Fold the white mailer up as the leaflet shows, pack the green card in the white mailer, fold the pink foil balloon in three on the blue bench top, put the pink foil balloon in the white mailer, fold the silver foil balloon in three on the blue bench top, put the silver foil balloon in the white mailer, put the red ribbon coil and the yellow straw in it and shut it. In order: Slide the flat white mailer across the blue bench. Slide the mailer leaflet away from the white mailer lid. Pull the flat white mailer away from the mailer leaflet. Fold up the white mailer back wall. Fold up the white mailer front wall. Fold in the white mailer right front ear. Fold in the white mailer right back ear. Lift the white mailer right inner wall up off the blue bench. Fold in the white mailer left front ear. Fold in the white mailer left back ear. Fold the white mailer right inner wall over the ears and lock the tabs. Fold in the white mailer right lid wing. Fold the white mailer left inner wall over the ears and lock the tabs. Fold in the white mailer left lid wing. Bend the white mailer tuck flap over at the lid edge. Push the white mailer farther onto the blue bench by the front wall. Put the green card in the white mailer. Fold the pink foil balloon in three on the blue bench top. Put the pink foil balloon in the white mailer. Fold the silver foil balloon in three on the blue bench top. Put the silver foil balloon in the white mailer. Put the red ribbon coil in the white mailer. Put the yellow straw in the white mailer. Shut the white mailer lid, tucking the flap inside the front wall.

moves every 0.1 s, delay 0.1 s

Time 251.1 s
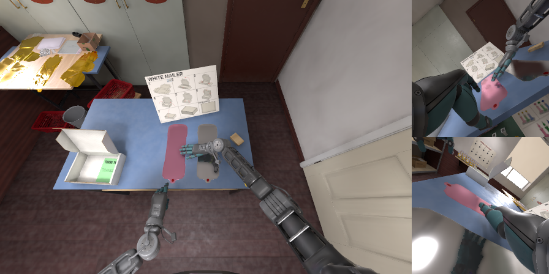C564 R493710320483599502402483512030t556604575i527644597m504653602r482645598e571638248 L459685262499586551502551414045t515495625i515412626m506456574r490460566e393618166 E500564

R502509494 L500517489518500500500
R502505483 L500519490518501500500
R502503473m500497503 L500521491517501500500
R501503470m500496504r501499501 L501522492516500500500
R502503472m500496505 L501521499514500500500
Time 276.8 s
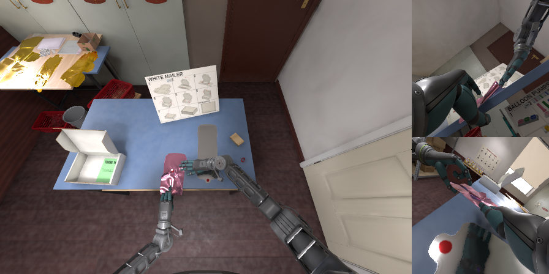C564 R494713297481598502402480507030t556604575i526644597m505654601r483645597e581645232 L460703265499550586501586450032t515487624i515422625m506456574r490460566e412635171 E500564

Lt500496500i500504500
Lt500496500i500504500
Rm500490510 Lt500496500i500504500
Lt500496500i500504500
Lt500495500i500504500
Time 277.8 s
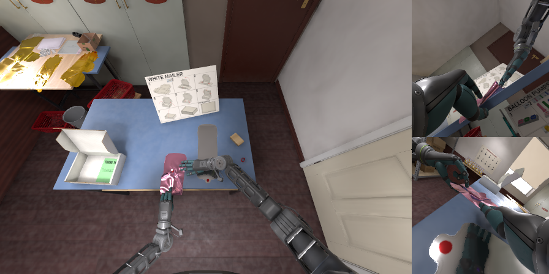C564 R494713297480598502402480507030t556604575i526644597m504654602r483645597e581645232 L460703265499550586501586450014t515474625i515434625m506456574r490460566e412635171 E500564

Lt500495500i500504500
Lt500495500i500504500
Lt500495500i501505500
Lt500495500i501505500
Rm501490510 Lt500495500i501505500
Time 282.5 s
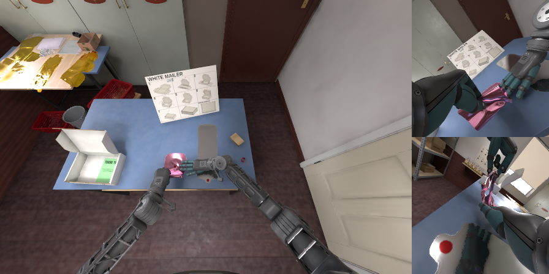C564 R494712297480598502402480506029t556604575i526644597m504653602r483645597e581645232 L460680284500597525498525403000t515460625i517446626m506455564r490458557e401631175 E500564

L501497520480500500500
L501499522480500500500
L502502523481500500500
L502504524481500501500
L501506524481500501500
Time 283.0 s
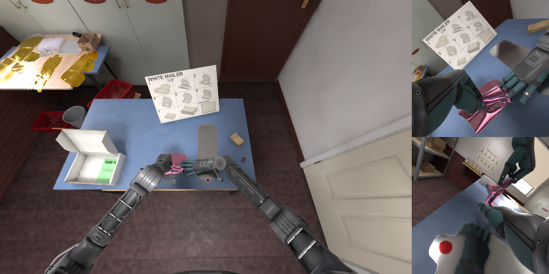C564 R493712297480598502402480506029t556604575i526644597m504653602r483645597e581645232 L460680295500599489498489401000t515460625i517446626m506455564r490458557e403638201 E500564

L501506525481500500500
L501504519485500500500
hold
L501501500
hold
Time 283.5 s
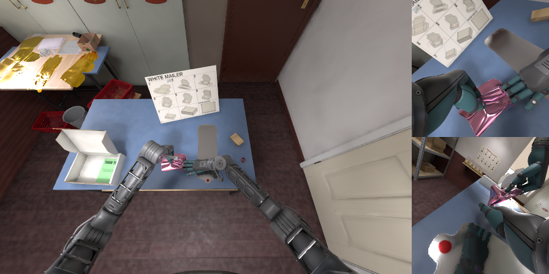C564 R493713297480598502402480506029t556604575i526644597m505653602r483645597e581645232 L460682303499594466498466406000t515460625i517446626m506455564r490458557e411641220 E500564

hold
hold
Rm500491510
L500507507496499500500
L500520522488499500500
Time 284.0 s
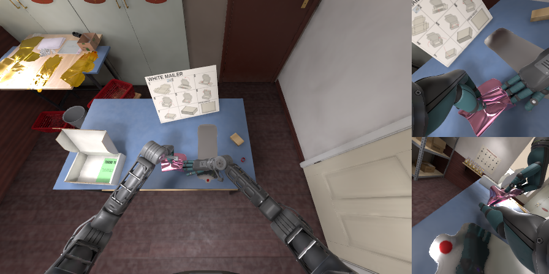C564 R494713297480598502402480506030t556604575i526644597m504654602r483645597e581645232 L460682303499594466498466406000t515460625i517446626m506455564r490458557e411641220 E500564

L501526530486500500500
L502524526490500500500
Rm500490510 L501523517495500500500
Rm499490510 L500522512
Ri501500499 L500519509
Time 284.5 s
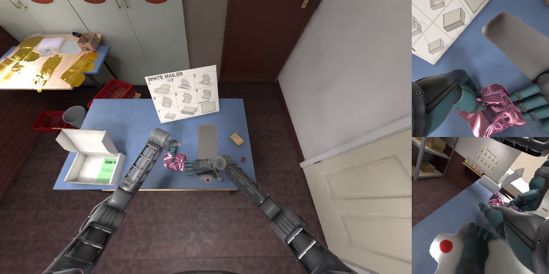C564 R494712297480598502402480506030t556604575i526644597m505654602r483645597e581645232 L461694314499586449498449414000t515460625i517446626m506455564r490458557e420639235 E500564

Ri502500499 L500516504
Ri502500499 L499512500
Ri502500499m499490509 L499506499
Ri503501496
Ri503500498
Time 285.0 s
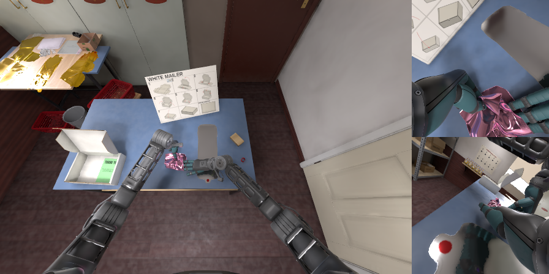C564 R494712297480598502402480507029t556604575i525642599m505653602r483645597e581645232 L461700316499587450498450413000t515461625i517448626m506455564r490458557e422640237 E500564

Ri503501495
Rm498491509
Ri503499500
Ri503499501
Rm498491510
Ri503499502
R503499497i503499503
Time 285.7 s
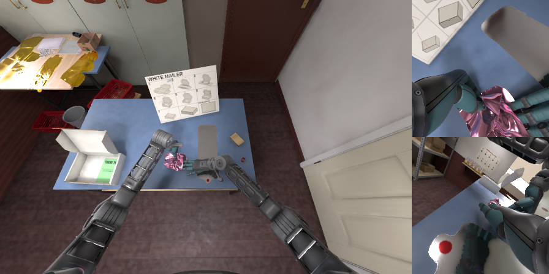C564 R494713297480598502402480507030t556604575i527644594m505653602r483645597e581645232 L461700316499587450498450413000t515461625i517448626m506455564r490458557e422640237 E500564

R504493497
R512492497499501497500i502497504m498492508
R522493496499503498500i502499501m499495505
R528493496500503500500m500498501
R528490497501503503500i503501500
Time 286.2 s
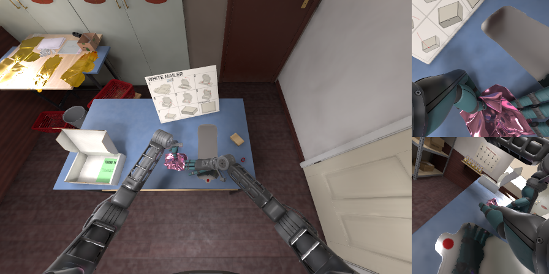C564 R498709297482598502402482509025t556604575i526642598m503647609r483645597e585644230 L461700316499587450498450413000t516461625i517448626m506455564r490458557e422640237 E500564

R520482500501502509500m501501498
R510473505502500514500i500501500m501506494
R503477506502500512500i498500499m501507493
R501489503
Rm501503497
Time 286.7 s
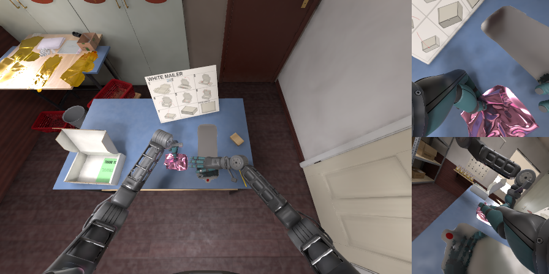C564 R506699298467594505406467512028t556604575i528643597m504651605r483645597e594643224 L461700316499587450498450413000t516462625i517448626m506455564r490458557e422640237 E500564

hold
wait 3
R499501500
hold
R499500499
hold
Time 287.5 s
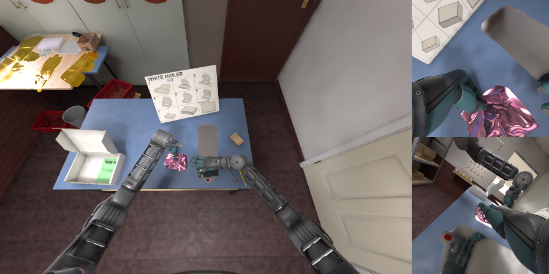C564 R506699298466594505407466512029t556604575i527643596m505654602r483645597e594643224 L461700316499587450498450413000t516462625i517448626m506455564r490458557e422640237 E500564

hold
R478500499
R456501499
R444500498
R447501498
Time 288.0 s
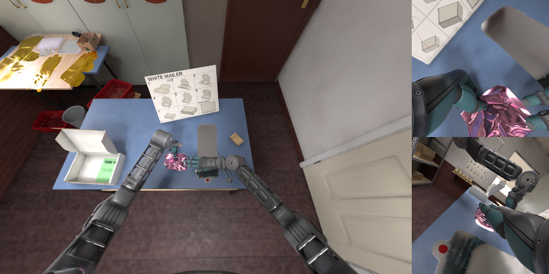C564 R497699297466594504407466512029t556604575i527643596m505654602r483645597e588645226 L461700316499587450498450413000t516462625i517448626m506455564r490458557e422640237 E500564

R453503498
R460507498500500501500
R474516498
R488524498
R496526498
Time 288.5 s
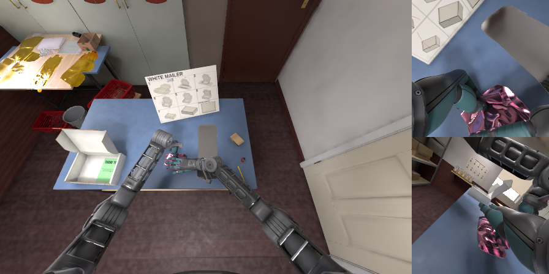C564 R474703296466594504407466512029t556604575i527643596m505654602r483645597e572646231 L460700316499587450498450413000t516462625i517448626m506455564r490458557e422640237 E500564

R497524496500500500500
R498521495
R500518493
R501514490
R501511487m500499501r500499501
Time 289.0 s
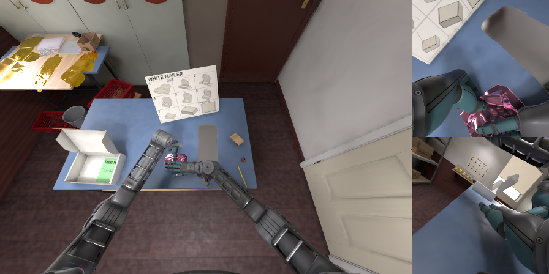C564 R472715295466594504407465512030t556604575i527643596m504654601r482646596e567646230 L460700316499587450498450413000t516462625i517448626m506455564r490458557e422640237 E500564

R501508485r501498502
R502506483r503498503
R502505486i500499501m502497503
Rm502497504r506497505
Ri500499502m502497504r505496506
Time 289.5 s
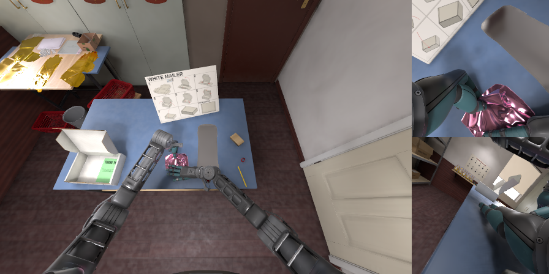C564 R473717289465593505407464513030t556604575i527644596m503655600r480647594e568647226 L460700316499587450498450413000t516462625i517448626m506455564r490458557e422640237 E500564

Rm502497504r504495506
hold
Ri500500501r503495505
Rm501497503r503495505
Lt500488497i501508497
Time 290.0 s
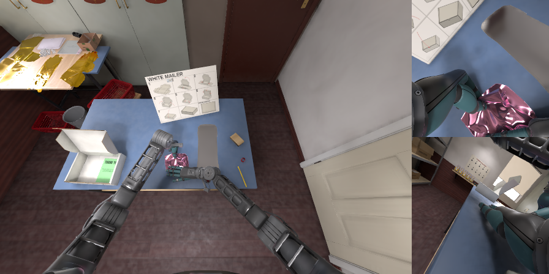C564 R472717289464593505408464512030t556604575i527644596m505654601r482646596e568647226 L460700316499587450498450413000t516462625i517448626m506455564r490458557e422640237 E500564

Ri500498503m501496504r503494506 L501500499t500496498i500500499m500501503r500501502
Ri500497504 Lt500507499i499488500m500501507r500501505
Rm500496504 L500500499t499514499i498482501m500501509r500500507
Ri500497503r502495506 L501499499t499515500i498482500m500502505r500501506
Ri500497503m500497504r502495506 Lt500510500i498482500m500500503r500501504
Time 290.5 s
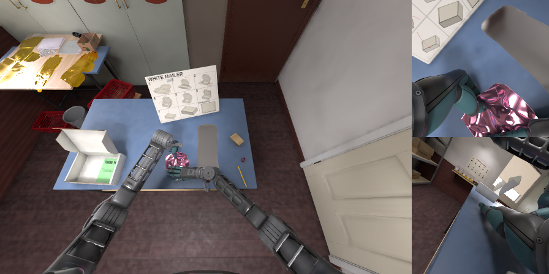C564 R472717289464593505408464512029t556604575i526643598m505653602r483645597e568647226 L460700316499587450498450413001t515467624i516444625m506456571r490459562e422640237 E500564

Ri501501498m500496504 L500500500t500503500i498483500m500500502
Ri501502497m500497504 L500500500i498484501
Ri501502496m500498503r501496505 L500498501i498484502
Ri501502496 L501493504i498485502
Ri501501496m500498502 L501487508i498486502
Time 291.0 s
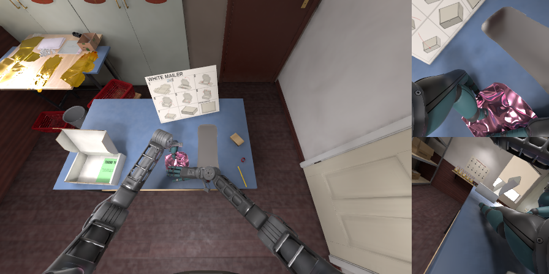C564 R472717289464593505408463512029t556604575i526643598m505653603r483645597e568647226 L460699316499587450498450413016t515476624i515433623m506457575r490460566e422639237 E500564

Rm500497503 L500483511i499492501
Ri501501497r501494506 L499480510501500500500t500512500i501494500
Ri500500501m500498502 L497476504505500500500t500516500i501494500
Ri499498503m500497503 L495473497509500500500i501496500
Ri499499502 L491472490513500500500
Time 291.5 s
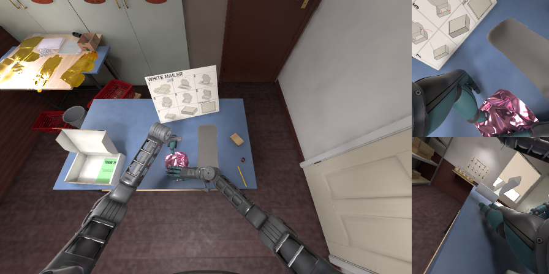C564 R472717289464593505408464512030t556604575i528644595m505654602r483645597e568647225 L460689321499588453498453412032t515484625i514416625m506457575r490460566e421638240 E500564

R501503498r501494506 L489471486516500500500
R499498498 L488471483517501499500
R498489498r501494506 L489475478516501499500
R500477500 L489485468512502499500e470495458
R504466503m500501499r500500501 L489495458509504500500
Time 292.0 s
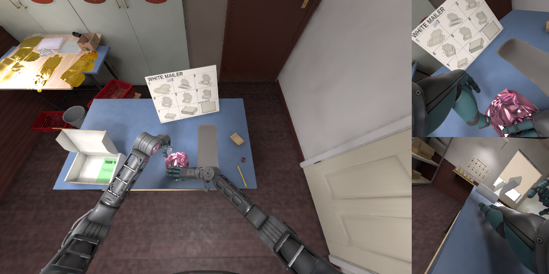C564 R472715288465594505407465512028t556604575i527643597m504651604r483641601e569647226 L454674315500598480497480402040t515491624i515415625m506457575r490460566e409639223 E500564

R510462505500500498500m500502498r499504496 L488501452506505500500
R517464507499500497500m500502497r499505495e524495507 L488503450505504499500
R528472511499500494500e529492513 L489504450506504499500
R537479514499500492500m500501499e529491513 L489504450506505500500
R541484515499500492500e527492511 L489504450505505500500
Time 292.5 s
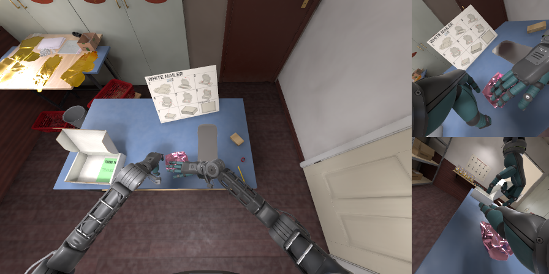C564 R479698291470595504405470512029t556604575i527643597m504653602r483644598e580646228 L448674290500600494490494401041t515491624i515415625m506457575r490460566e393630195 E500564

R541485515499499492500e525491510 L490503456504505499500
R541484516498500491500 L494502474
R541484516498500491500 L498501492501501500500
R542484517499500491500
R537487514499500492500
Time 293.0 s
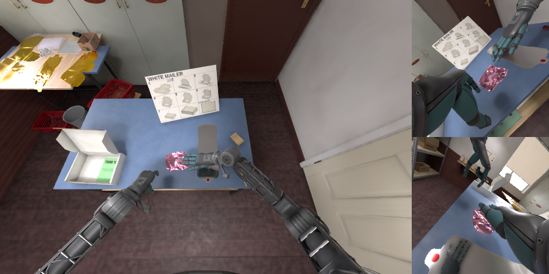C564 R502689300486599502402485513030t556604575i527643597m504653602r483645598e594640234 L444675273500600500484500401041t515491624i515415625m506457575r490460566e385616177 E500564

R520493507499500495500
R505497502
hold
hold
hold
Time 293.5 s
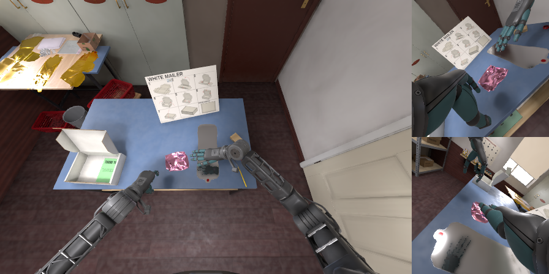C564 R512685303493600501401493513030t556604575i527643597m504653602r483645598e599637237 L444675273500600500484500401041t515491624i515415625m506457575r490460566e385616177 E500564

hold
R500501501
hold
hold
hold
R484512499501497507500
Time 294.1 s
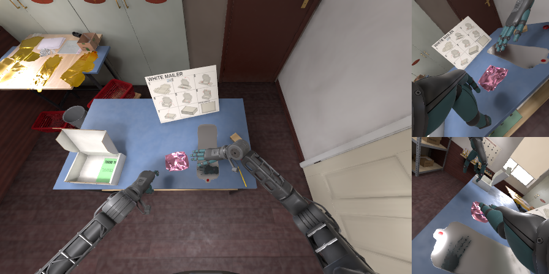C564 R512685303493600501401493513030t556604575i527643597m504653602r483645598e599637237 L445675273500600500484500401041t515491624i515415625m506457575r490460566e385617177 E500564

R468525497501494513500
R463531496501494514500
R468529497501495512500
R482529498501497507500
R493528498501499503500
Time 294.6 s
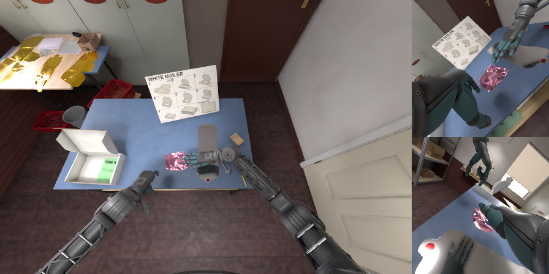C564 R498697302475597501403475504030t556604575i527643597m504653602r483645598e589641236 L444675273500600500484500401041t515491624i515415625m506457575r490460566e385617177 E500564

R499528497
R499527497
R501525498
R501520498
R503517498
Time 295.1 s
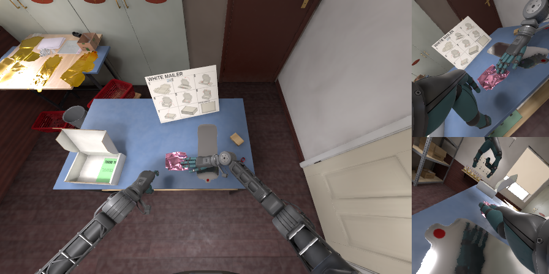C564 R496711301472596501404472503030t556604575i527643597m504653602r483645598e582643235 L445675273500600500484500401041t515491624i515415625m506457575r490460566e385617177 E500564

R503514498
R501503498m500497503
R499491498m500496505
R500476499m500496505r500498502
R502465503
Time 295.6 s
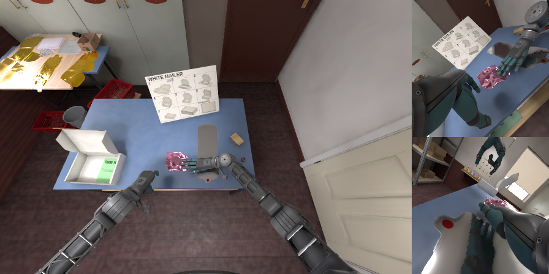C564 R496714300472596501404472503030t556604575i526644596m504654601r482645597e581644234 L445675273500600500484500401041t515491624i515415625m506457575r490460566e385617177 E500564

R505460505500501499500m500500499
R508460507499501498500m500501498r500501499
R515464509499502494500
R523470513499504490500
R528474515499505487500
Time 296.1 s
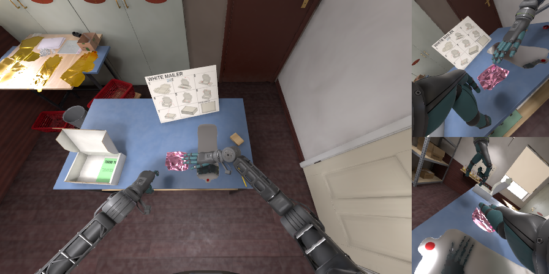C564 R500695303476597501403476505029t556604575i526644596m504653602r482645597e590641236 L444675273500600500484500401041t515491624i515415625m506457575r490460566e385616177 E500564

R527477515498506487500
R517485510499504492500
hold
hold
hold
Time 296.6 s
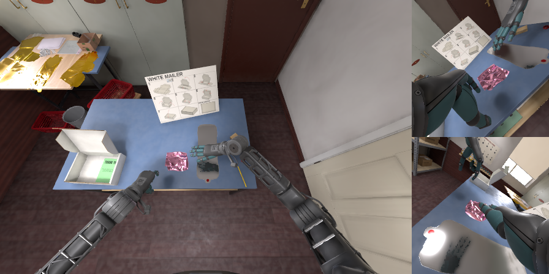C564 R511685309493600501401493513029t556604575i526644596m504653602r482645597e596637240 L445675273500600500484500401041t515491624i515415625m506457575r490460566e385617177 E500564

R482509495501500505500
R463518489501500510500
R454523485501500513500
R455523486502500513500
R461523488502500511500
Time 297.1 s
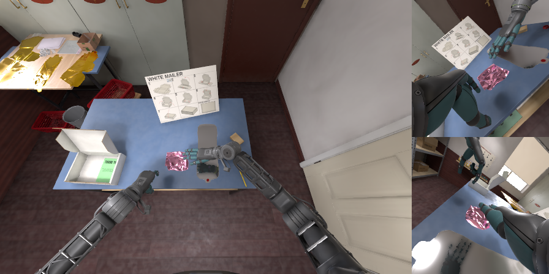C565 R498691305481598502403481513029t556604575i526644596m504653602r482645597e590640237 L444675273500600500484500401041t515491624i515415625m506457575r490460566e385617177 E500564

R467524490502500509500
R479526493501500506500
R490527495
R495528497
R496528497
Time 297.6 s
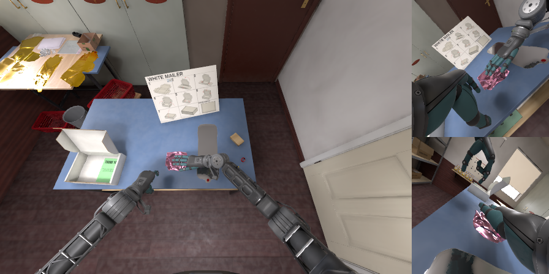C564 R483705300468595504406467512029t556604575i526644596m504653602r482645597e578644233 L444675273500600500484500401041t515491624i515415625m506457575r490460566e385617177 E500564

R497524498
R500519498
R503516499
R503513499
R500501499r500499501
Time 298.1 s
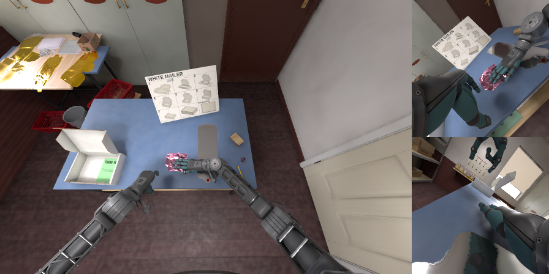C564 R482716299467594504406467512031t556604575i527644596m504655600r482646596e572645233 L445675273500600500484500401041t515491624i515415625m506457575r490460566e385617177 E500564

R499488499i500498502m500497505
R502471501m500497505r500497503
R507458504m500499502r500499501
R515455506500500497500m500500499
R522458506499500495500i500501500m500500499r500501499
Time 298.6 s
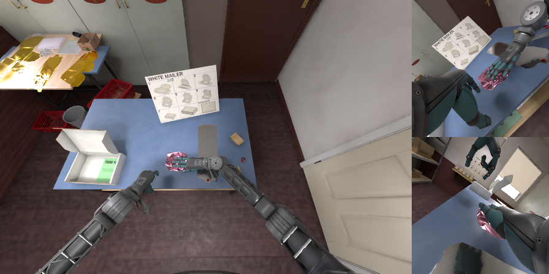C564 R483706300468595504406467512029t556604575i527643597m504653603r483644598e578645233 L444675273500600500484500401041t515491624i515415625m506457575r490460566e385617177 E500564

R532465507498500491500
R541473508498500487500
R545476509498500486500
R543479509498500486500
R527487506498500491500
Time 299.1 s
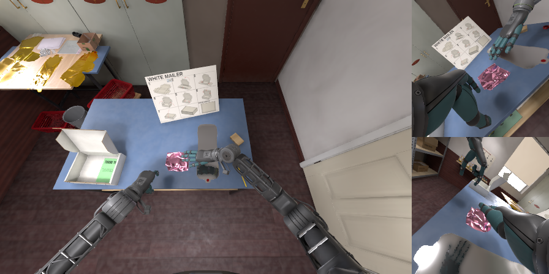C564 R502689304485599502402485513030t556604575i527644597m504653602r483645597e593639237 L445675273500600500484500401041t515491624i515415625m506457575r490460566e385616177 E500564

hold
hold
R499500499
R497501500 L503501500501499500500t500499500i500501500
R483507499501500502500 L518505495505494500500
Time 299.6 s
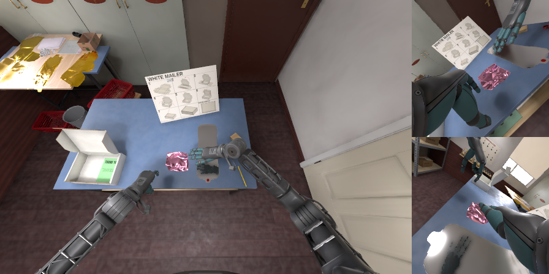C564 R509685305493600501401493513029t556604575i527644597m504653602r482645597e597637239 L444675273500600500484500401041t515491624i515415625m506457575r490460566e385617177 E500564

R466513498501500505500 L534509489510489499500
R459517496501501506500 L539511484514488499500
R459517497501501505500 L533511485516490499500
R465519498501501504500 L520510486517495499500
R475522499501501504500 L510509486518498500500
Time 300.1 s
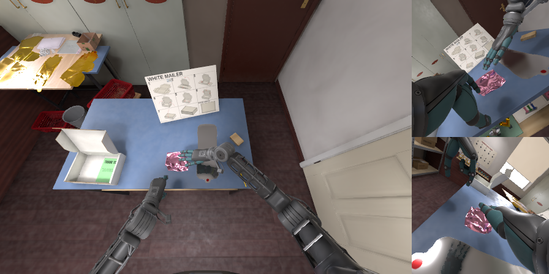C564 R493692304486599502402486514029t556604575i527644597m504653602r482645597e585641239 L459679269500598519500519402039t515490624i515415625m506457575r490460566e409626160 E500564

R487523499 L504508486516500501500e537483463
R497521499 L503508488514500501500e540485470
R500519501 L502507491513500500500e542486475
R500517501 L502507492511500500500e533489483
R500515500 L502508492509501500500e510495494
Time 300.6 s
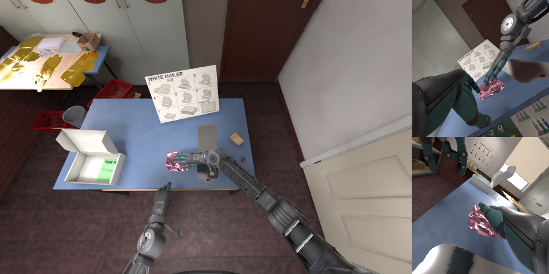C564 R486703304483598503403483514029t556604575i527644597m504653602r482645597e578642239 L462683263499589546502546411039t515490624i515415625m506457575r490460566e430618142 E500564

R499514500 L501508494509501501500
R499514500 L501506495509500500500
R500513500 L500508494511500500500
R502512499 L500516492515500500500
R503509495 L500521491518500500500
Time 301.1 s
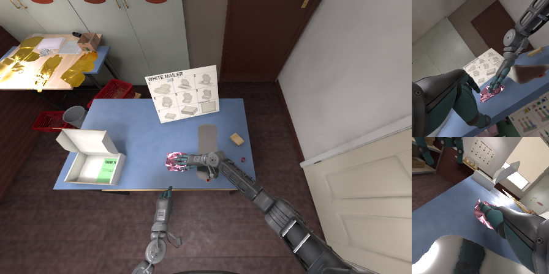C564 R486711304483598503403482514029t556604575i527644597m504653602r482645597e576642239 L463687260499580560501560420039t515490624i515415625m506457575r490460566e422619144 E500564

R502505486500499500500 L500523491519500500500
R502504477i500499501 L501524494518500500500
R502503474i500498501 L501523502514500500500
R502502474499499498500m501497504 L500519514511500500500
R502502474499498498500r500499501 L499517523508500500500
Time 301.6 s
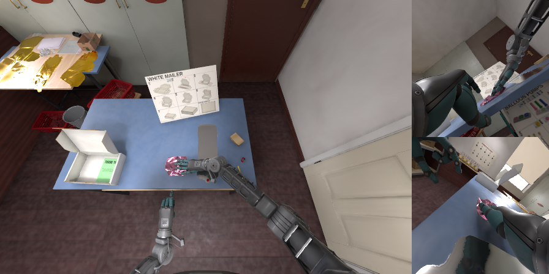C564 R487713296481598503403481514031t556604575i526644596m504655599r483645597e579644233 L464698258499557582501582443039t515490624i515415625m506457575r490460566e416630160 E500564

R501502474m501496505 L499513522504500500500
R501502474 L500507511501500500500
R501503473500499499500i501499502m501496505 L500502501
R501503473m501495506
R502503473i501499502
